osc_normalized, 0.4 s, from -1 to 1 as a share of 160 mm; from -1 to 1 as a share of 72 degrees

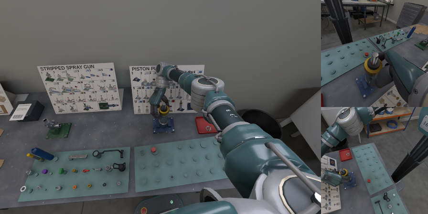R 515 -140 142, -43 -22 -88, -45 89 0, 52, tips 15 13 124, 24 80 126, 7 80 125, -10 40 66, -21 39 60. Base. Head -15 55. Camera 126 -22 782, 55 -15 -82, -26 -97 0

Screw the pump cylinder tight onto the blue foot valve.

[-0.014, 0.007, 0.010, 0.008, 0.001, 0.680, -0.08, 0.000, 0.000, 0.000, 0.000, 0.000, 0.000, 0.000, 0.000, 0.000, 0.000, 0.000, 0.000, 0.000, 0.000, 0.000, 0.000, 0.000, 0.000, 0.000, 0.000]
